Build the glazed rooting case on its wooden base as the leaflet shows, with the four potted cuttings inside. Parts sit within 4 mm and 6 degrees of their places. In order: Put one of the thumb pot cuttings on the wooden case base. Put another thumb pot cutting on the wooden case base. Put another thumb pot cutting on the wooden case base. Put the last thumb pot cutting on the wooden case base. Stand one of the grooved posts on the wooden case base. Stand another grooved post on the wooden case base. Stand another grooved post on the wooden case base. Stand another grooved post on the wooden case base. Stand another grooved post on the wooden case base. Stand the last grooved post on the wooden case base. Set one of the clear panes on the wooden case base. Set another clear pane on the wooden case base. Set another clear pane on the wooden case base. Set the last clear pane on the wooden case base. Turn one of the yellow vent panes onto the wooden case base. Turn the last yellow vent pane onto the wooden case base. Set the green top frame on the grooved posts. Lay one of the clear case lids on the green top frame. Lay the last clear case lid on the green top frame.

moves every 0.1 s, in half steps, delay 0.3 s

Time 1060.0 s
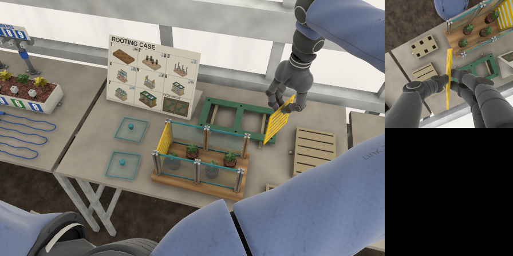C552 R566687420496600502424496565000t500490676i515510677m485510678e603574320

R432498460501466501500
R440508466501470501500
R451516472500476503500e500506503
R471520484500486503500e500508503
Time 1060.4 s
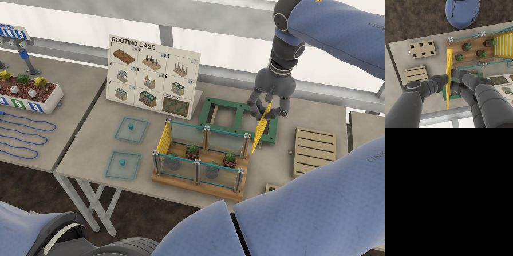C552 R550685411495600501409495541000t500490676i515510677m485510678e604573318

R486518494
R496512496
hold
hold
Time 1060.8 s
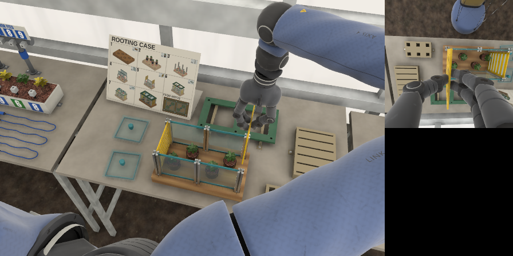C552 R542689406494600501404494527000t500490676i515510677m485510678e604574319

hold
hold
hold
R497496500
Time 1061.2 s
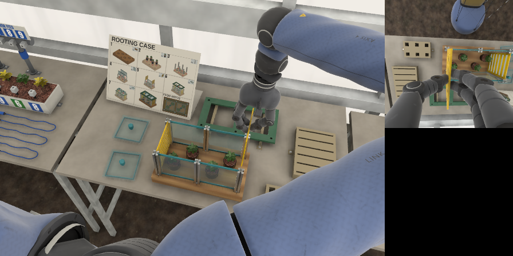C552 R542690406494600501404494528000t500490676i515510677m485510678e604574319

R499496501
hold
hold
hold
R499510501500498500500
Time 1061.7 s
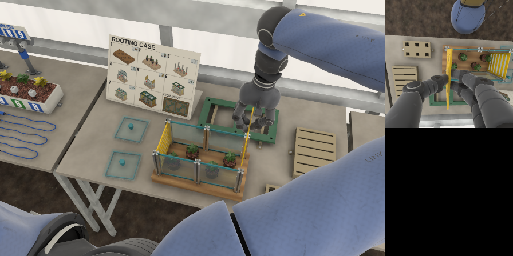C552 R543690407494600501404494528000t500490676i515510677m485510678e604574319

R500522503
R500528503499498501500
R500528503499498501500
R500522500
R497516497
